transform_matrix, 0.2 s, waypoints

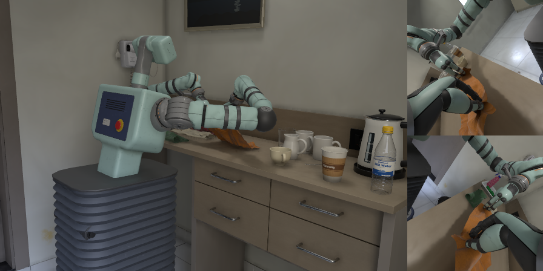R 490 -109 969, 6 0 -100, 3 100 0, 0, tips 14 35 105, 19 46 105, 3 42 106. L 490 43 968, 6 0 -100, 5 100 0, 0, tips 15 -39 105, 17 -49 105, 3 -40 106. Base. Camera -782 -1291 1259, 68 71 -20, 73 -69 2
right matrix: -0.998 0.033 0.056 0.490 0.033 0.999 -0.002 -0.109 -0.056 0.000 -0.998 0.969; gripper: 0.000; thumb: 0.014 0.035 0.105; index: 0.019 0.046 0.105; middle: 0.003 0.042 0.106
left matrix: -0.997 0.049 0.062 0.490 0.049 0.999 -0.004 0.043 -0.063 -0.001 -0.998 0.968; gripper: 0.000; thumb: 0.015 -0.039 0.105; index: 0.017 -0.049 0.105; middle: 0.003 -0.040 0.106
base: 0.000 0.000 0.000

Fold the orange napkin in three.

right matrix: -0.995 0.033 0.091 0.524 0.032 0.999 -0.007 -0.112 -0.092 -0.004 -0.996 1.015; thumb: 0.015 0.050 0.099; index: 0.017 0.036 0.101; middle: 0.004 0.037 0.103
left matrix: -0.995 0.036 0.096 0.523 0.036 0.999 -0.003 0.043 -0.096 0.001 -0.995 1.013; thumb: 0.014 -0.053 0.099; index: 0.017 -0.043 0.103; middle: 0.004 -0.033 0.103
